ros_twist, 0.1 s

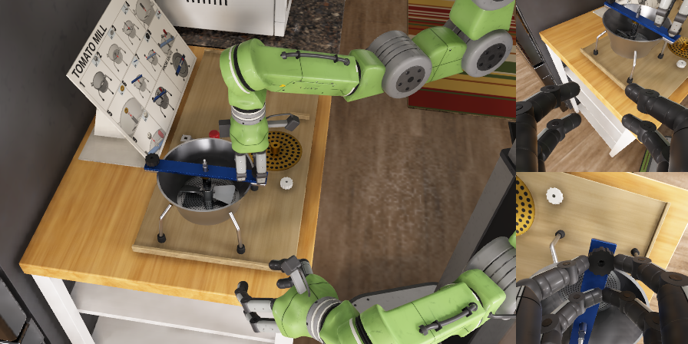R 510 -110 177, 0 1 -100, 8 100 1, 21, tips 18 -19 146, 18 19 146, -18 5 142, -18 -6 142. L 535 168 221, 38 -72 -58, -88 -47 0, 44, tips 18 30 146, 18 -30 146, -18 -30 146, -18 30 146. Base. Camera 629 595 1003, -12 -64 -76, -98 19 0

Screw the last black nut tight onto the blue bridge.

right_twist: {linear: {x: -0.022, y: -0.029, z: 0.001}, angular: {x: -0.01, y: 0.00, z: -1.96}}
right_gripper: {position: 0.007}
right_thumb: {thumb_x: 0.000, thumb_y: 0.000, thumb_z: 0.000}
right_index: {index_x: 0.000, index_y: 0.000, index_z: 0.000}
right_middle: {middle_x: 0.000, middle_y: 0.000, middle_z: 0.000}
right_ring: {ring_x: 0.000, ring_y: 0.000, ring_z: 0.000}
left_twist: {linear: {x: 0.000, y: 0.000, z: 0.000}, angular: {x: 0.00, y: 0.00, z: 0.00}}
left_gripper: {position: 0.045}
left_thumb: {thumb_x: 0.000, thumb_y: 0.000, thumb_z: 0.000}
left_index: {index_x: 0.000, index_y: 0.000, index_z: 0.000}
left_middle: {middle_x: 0.000, middle_y: 0.000, middle_z: 0.000}
left_ring: {ring_x: 0.000, ring_y: 0.000, ring_z: 0.000}
cmd_vel: {linear: {x: 0.000, y: 0.000}, angular: {z: 0.00}}
